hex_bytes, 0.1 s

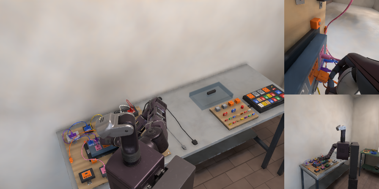R -300 1223 1023, -32 51 80, -95 -16 -27, 0, tips 12 30 91, 16 44 92, 6 37 53, -8 36 47, -18 35 43. Base. Camera 1311, -4 65 75, 100 6 0

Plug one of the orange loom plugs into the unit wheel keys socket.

80D7FE7E0800800800FF68088157EA8097EE7EB800800800800800800800800800800800800
